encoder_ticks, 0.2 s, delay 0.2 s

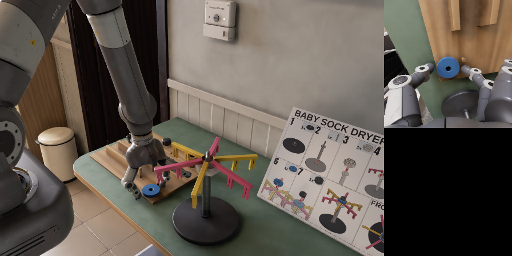R joints -27 43 -9 125 22 11 5, 479 128 870, 8 -1 -100, 98 -20 8, 64, tips 0 -45 176, 30 123 159, 0 43 178, -30 123 159. Torso joints 876. Base. Camera -2 -524 1497, 63 62 -46, 70 -71 1
1740,2538,1941,3465,2300,2174,2103,64,0,-45,176,30,123,159,0,43,178,-30,123,159,876,0,0,2048

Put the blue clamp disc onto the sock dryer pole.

1737,2538,1942,3470,2306,2158,2108,54,0,-40,176,30,125,157,0,38,178,-30,125,157,876,0,0,2048
